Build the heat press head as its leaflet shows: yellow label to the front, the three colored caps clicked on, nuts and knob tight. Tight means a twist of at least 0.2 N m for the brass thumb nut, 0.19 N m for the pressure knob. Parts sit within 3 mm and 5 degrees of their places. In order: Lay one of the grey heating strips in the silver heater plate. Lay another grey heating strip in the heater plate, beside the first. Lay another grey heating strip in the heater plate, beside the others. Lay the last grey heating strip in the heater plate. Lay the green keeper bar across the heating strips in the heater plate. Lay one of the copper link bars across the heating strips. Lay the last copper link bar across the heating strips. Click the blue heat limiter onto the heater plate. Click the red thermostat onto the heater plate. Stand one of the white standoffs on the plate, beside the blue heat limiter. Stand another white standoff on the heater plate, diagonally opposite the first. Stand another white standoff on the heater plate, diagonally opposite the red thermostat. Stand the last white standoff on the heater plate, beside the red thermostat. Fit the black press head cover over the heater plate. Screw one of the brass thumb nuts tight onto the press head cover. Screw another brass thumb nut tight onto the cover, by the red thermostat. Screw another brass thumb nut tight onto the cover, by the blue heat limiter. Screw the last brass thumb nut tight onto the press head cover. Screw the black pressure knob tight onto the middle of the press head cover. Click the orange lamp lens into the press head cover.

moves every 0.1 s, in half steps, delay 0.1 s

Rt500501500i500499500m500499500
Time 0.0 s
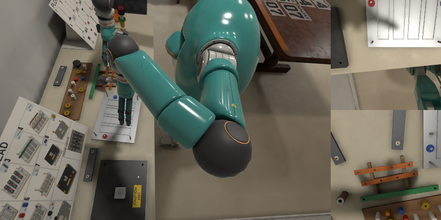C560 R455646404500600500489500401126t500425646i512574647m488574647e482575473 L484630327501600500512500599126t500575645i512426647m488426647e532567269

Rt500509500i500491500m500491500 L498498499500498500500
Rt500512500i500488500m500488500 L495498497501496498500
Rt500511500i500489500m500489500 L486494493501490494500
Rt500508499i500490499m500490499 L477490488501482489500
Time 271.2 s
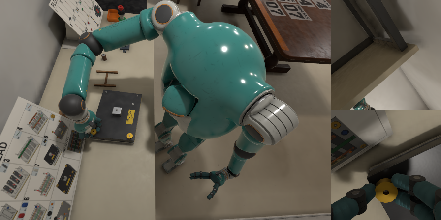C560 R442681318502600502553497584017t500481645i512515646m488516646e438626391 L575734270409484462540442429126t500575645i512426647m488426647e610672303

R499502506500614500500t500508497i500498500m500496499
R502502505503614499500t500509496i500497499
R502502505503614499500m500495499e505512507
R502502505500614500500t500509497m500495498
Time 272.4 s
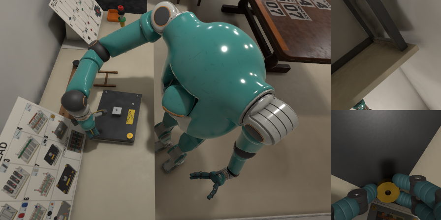C560 R442681318501600497547496412017t500483645i512515646m488518646e444637394 L575734270409484462540442429126t500575645i512426647m488426647e610672303

Rt500506498m500494498
R502500501501496498500t500503499i500498499m500497499
R502500501501494498500t500500499i500499500m500499500
R502500501500484500500t500498500i500501500m500501500
R502500501500470500500t500497500i500503500m500503500
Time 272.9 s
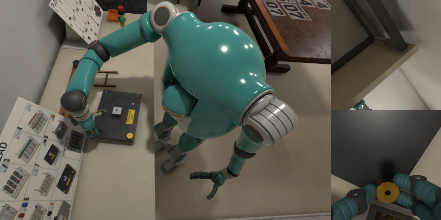C560 R442681318502600497549496413018t500482644i512516646m488518646e444637394 L575734270409484462540442429126t500575645i512426647m488426647e610672303

R501500503500444500500t500497500i500504500m500504500
R499500502500412500500t500497500
R498500499500392500500t500499500m500502500
R496500498500388500500t500499500i500503500
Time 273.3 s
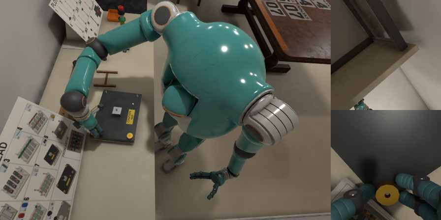C560 R442681319503600498585497447025t500478645i512520646m488522646e442633394 L575734270409484462540442429126t500575645i512426647m488426647e610672303

R498500499500386500500t500499501i500503500
R499500497500386500500t500498501
R498500499500386500500
R501500498500386500500
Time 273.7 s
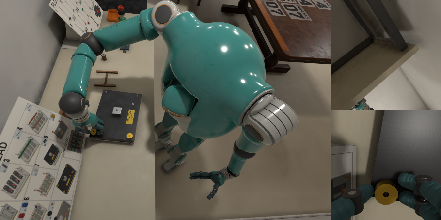C560 R442681318503600501596497529028t500477645i512522646m488523646e439627393 L575734270409484462540442429126t500575645i512426647m488426647e610672303

R501500498498386499500
R501500498498386499500
R500500500500388500500
R501500498497386501500
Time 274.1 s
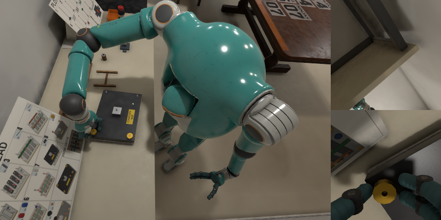C560 R442682318501600502541498591029t500476646i512523646m488523646e437622392 L575734270409484462540442429126t500575645i512426647m488426647e610672303

R500500500498386499500
R500500500498386499500
R502500501500386500500
R502500501500386500500
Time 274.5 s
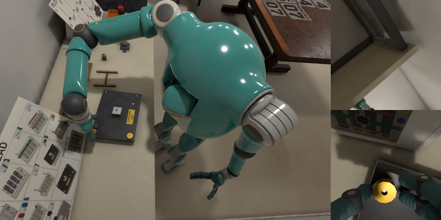C560 R442682318499600501458499591029t500476646i512523646m488523646e435618392 L575734270409484462540442429126t500575645i512426647m488426647e610672303

R502500501499386497500
R500500500499386497500
R500500500498386499500
R500500500498386499500
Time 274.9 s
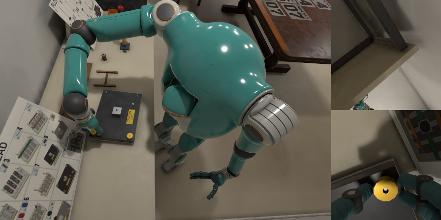C560 R442682318499600500404499528029t500476646i512523646m488523646e434614392 L575734270409484462540442429126t500575645i512426647m488426647e610672303

R501500503500386500500
R501500503501386498500
R499500502501386498500
R498500499500386500500
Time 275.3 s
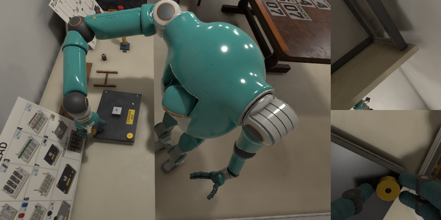C560 R442682318500600500416500446029t500476646i512523646m488523646e433610392 L575734270409484462540442429126t500575645i512426647m488426647e610672303

R499500502500394500500
R500498500501408498500
R500500500501436498500
R500502500500470500500
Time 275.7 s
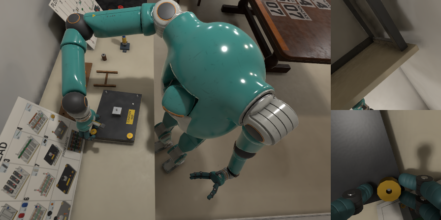C560 R442682318500600500477500403029t500476646i512523646m488523646e433607391 L575734270409484462540442429126t500575645i512426647m488426647e610672303

hold
hold
Rt500504500i500496500m500496500
Rt500505500
Rt500505500i500496500m500495500
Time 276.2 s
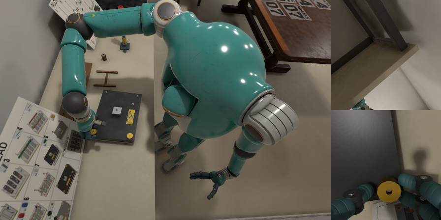C560 R442682318500600500480500402026t500478646i512521646m488521646e433607391 L575734270409484462540442429126t500575645i512426647m488426647e610672303

Rt500502499i500499499m500499499
R500500500t500508497i500493498m500494498
Rt500515494i500488496m500489496
Rt500518492i500485495m500486495
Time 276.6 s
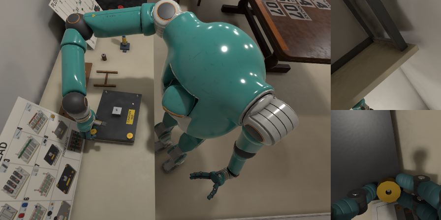C560 R442682318500600500480500402016t500484644i512518646m488517646e433607391 L575734270409484462540442429126t500575645i512426647m488426647e610672303

Rt500515493i500487495
R500498500500502500500t500515494i500486496m500487496
R500498500500516500500t500514494i500487496m500488496
R500498500500538500500t500513495i500488496
R500500500500572500500t500512495i500489496m500490497
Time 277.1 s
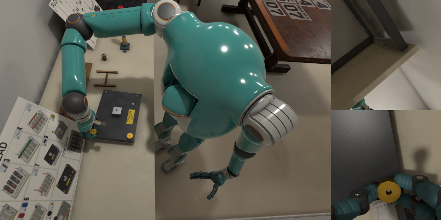C560 R442682318500600500475500403015t500484644i512517646m488517646e433608391 L575734270409484462540442429126t500575645i512426647m488426647e610672303

R501500498500600500500t500511496i500490497m500491497
R501498498500610500500t500510496i500491497m500492498
R501498498500614500500t500509497m500493498
R501500498502614501500t500509497i500493498m500494498
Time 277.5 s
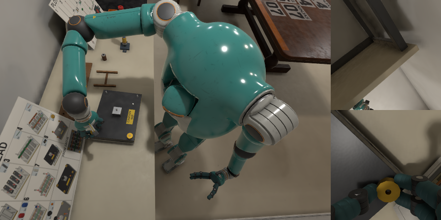C560 R443682318500600500415500447016t500484645i512517646m488517646e433611392 L575734270409484462540442429126t500575645i512426647m488426647e610672304

R499500497502614501500t500508497
R498500499500616500500t500507497i500494498m500495498
R498500499499616502500t500506498i500495499m500496499
R498500499499614502500i500496499m500497499
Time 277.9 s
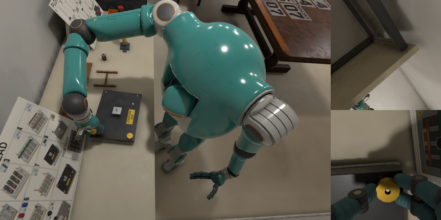C560 R443682318500600500402500520017t500483645i512517646m488516646e434613392 L575734270409484462540442429126t500575645i512426647m488426647e610672303

R498500499500614500500
R497500501500614500500
R496500500502616501500t500506498
R496500500502614501500i500497499m500498499
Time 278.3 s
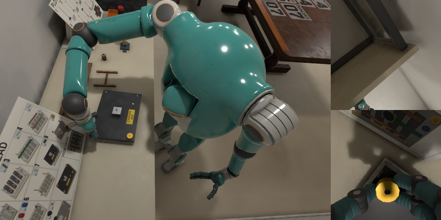C560 R442682317500600500460500592017t500482645i512517646m488517646e435618392 L575734270409484462540442429126t500575645i512426647m488426647e610672303

R497500501500616500500t500505498
R496500503500614500500
R496500503502614501500
R496500503502614501500t500506498m500497499
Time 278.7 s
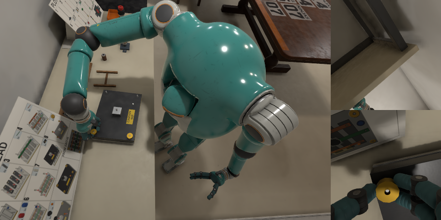C560 R442682317500600500533500594017t500482645i512517646m488517646e436621392 L575734270409484462540442429126t500575645i512426647m488426647e610672303

R498500504500614500500t500507498m500496499
R498500504500614500500t500507497i500496498m500495498
R500500504502614501500t500508497i500495498m500494498
R501500503502614501500
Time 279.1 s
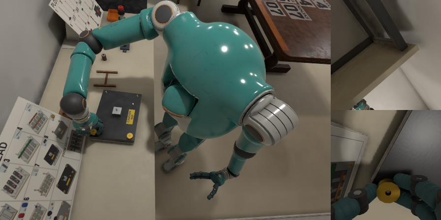C560 R441682317500600500593500537017t500483645i512517646m488518646e438626393 L575734270409484462540442429126t500575645i512426647m488426647e610672303

R501500503502614501500m500493498
R503500504500614500500i500494498e516534499
R503500504499612502500
R502500501500600500500
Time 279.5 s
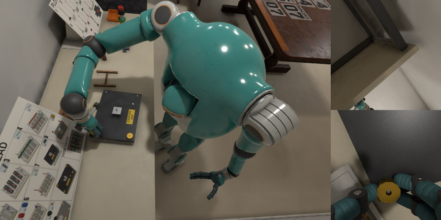C560 R441682318500600500589500454017t500484645i512517646m488518646e441632393 L575734270409484462540442429126t500575645i512426647m488426647e610672304

R502498501500582500500
R502498501500548500500
R500500500502516501500
hold
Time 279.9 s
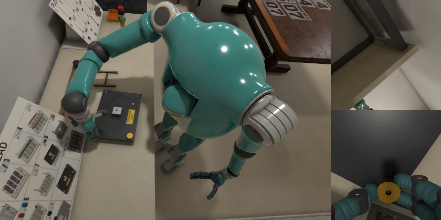C560 R442682318500600500547500412017t500484645i512517646m488518646e443636392 L575734270409484462540442429126t500575645i512426647m488426647e610672304

R500498500500500500500
Rt500505498i500496499m500495499
R500500500500496500500t500502500i500498500m500498500
R500500500500492500500t500499500i500501500m500501500
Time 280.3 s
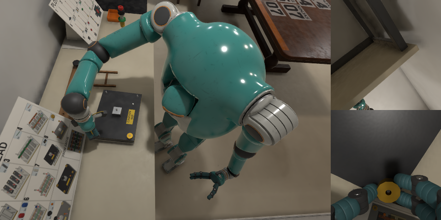C560 R442682318500600500548500412017t500483645i512518646m488518646e443636392 L575734270409484462540442429126t500575645i512426647m488426647e610672304

R500500500500478500500t500498500i500502500m500502500
R500500500500460500500t500497500i500503500m500504500
R500500500500430500500t500497500i500504500
R498498499500402500500i500503500m500503500
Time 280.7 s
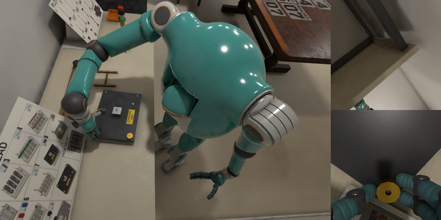C560 R442682318500600500573500431024t500480645i512520647m488521647e442634392 L575734270409484462540442429126t500575645i512426647m488426647e610672304

R498498499500390500500t500497500m500501500
R498500499501388498500
R501500498501386498500t500498500
R501500498498386499500t500498500
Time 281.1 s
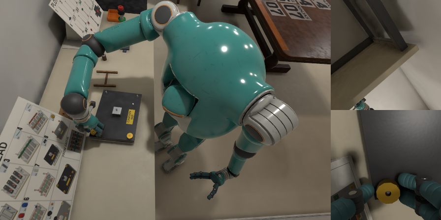C560 R442682318500600501600500508028t500477645i512522647m488522647e439627392 L575734270409484462540442429126t500575645i512426647m488426647e610672304

R501500498498386499500i500501500
R501500498500386500500
R501498498500386500500
R501500498500386500500
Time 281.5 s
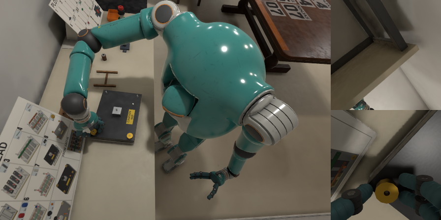C560 R442682318500600500568500574029t500476645i512523647m488522647e437623392 L575734270409484462540442429126t500575645i512426647m488426647e610672304

R500500500500386500500
R502500501501386498500
R502498501501386498500
R502500501498386499500
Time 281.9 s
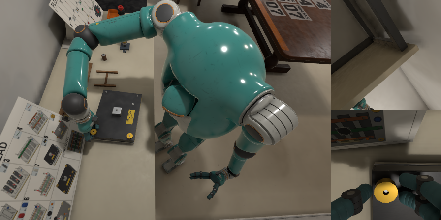C560 R442682318500600500478500598030t500476645i512523647m488522647e435618392 L575734270409484462540442429126t500575645i512426647m488426647e610672304

R500500500498386499500
R500500500500388500500
R499500502500386500500
R501500503500386500500
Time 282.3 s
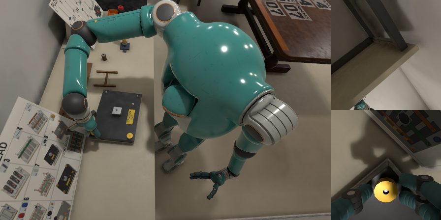C560 R442682318500600500418500557030t500476645i512523647m488522647e434615392 L575734270409484462540442429126t500575645i512426647m488426647e610672304

R501500503500386500500
R500498500500386500500
R500500500501388498500
R499500502501386498500
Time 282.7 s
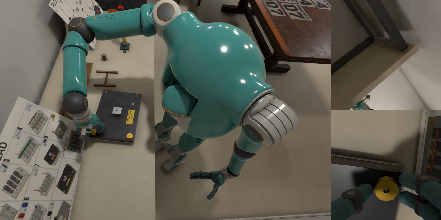C560 R442682318500600500403500475030t500476645i512523647m488522647e433611392 L575734270409484462540442429126t500575645i512426647m488426647e610672304

R497500501500386500500
R499500502500390500500
R500500500500400500500
R498500499500418500500
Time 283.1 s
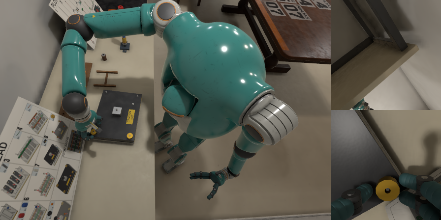C560 R442682318500600500452500412030t500476645i512523647m488522647e433608391 L575734270409484462540442429126t500575645i512426647m488426647e610672304

R498500499500452500500
hold
hold
R500500500500500500500
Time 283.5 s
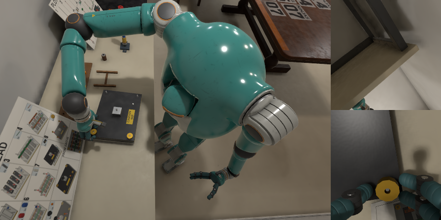C560 R442682318500600500480500402030t500476645i512523647m488522647e433607391 L575734270409484462540442429126t500575645i512426647m488426647e610672304

hold
Rt500503500i500496500m500496500
Rt500504500i500495500m500495500
Rt500504500i500495500m500495500
Rt500504500i500496500
Rt500505498i500495498m500496498
Rt500511496i500490497m500491497
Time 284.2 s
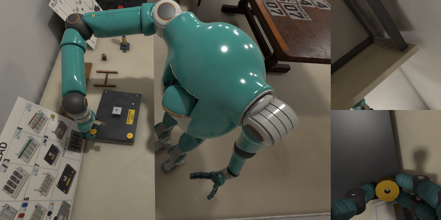C560 R442682318500600500480500402020t500481645i512519647m488518647e433607391 L575734270409484462540442429126t500575645i512426647m488426647e610672304

R500500500500502500500t500507497i500493497m500494498
R500498500500518500500
R500498500500538500500t500506498
R502498501500570500500t500508498i500493498m500494499
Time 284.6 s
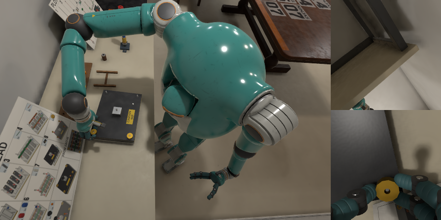C560 R442682318500600500471500404017t500482644i512517646m488516646e433607391 L575734270409484462540442429126t500575645i512426647m488426647e610672304

R502498501500600500500m500494498
R502500501500612500500
R500500500500614500500
R500500500500614500500
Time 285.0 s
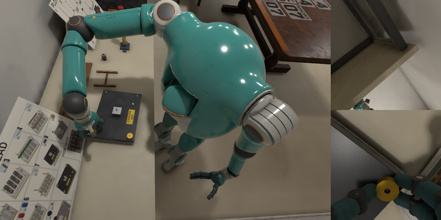C560 R442682318500600500415500448017t500482645i512518646m488515646e433610391 L575734270409484462540442429126t500575645i512426647m488426647e610672304

R500500500500614500500
R499500502500614500500t500507497m500496499
R499500502500614500500i500494498
R500500500502614501500t500506497m500497499
